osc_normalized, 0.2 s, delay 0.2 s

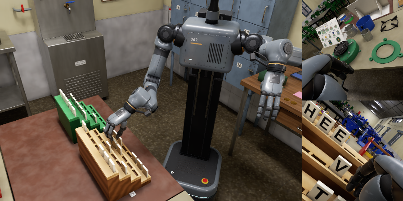R 616 -310 137, 21 -16 -96, 77 -58 26, 16, tips 17 31 123, 25 63 125, 6 63 124, -13 40 67. L 519 278 379, 0 0 -100, -100 0 0, 96, tips 17 13 122, 29 -106 123, 6 -107 125, -18 -107 121. Camera 1431 130 954, -79 -26 -56, -32 95 1

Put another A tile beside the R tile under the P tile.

[0.000, 0.001, -0.002, -0.003, 0.003, -0.016, 0.66, 0.000, 0.000, 0.000, 0.000, 0.000, 0.000, 0.000, 0.000, 0.000, 0.000, 0.000, 0.000, 0.000, 0.000, 0.000, 0.000, 0.000, 0.000, -1.00, 0.000, 0.000, 0.000, 0.000, 0.000, 0.000, 0.000, 0.000, 0.000, 0.000, 0.000, 0.000]
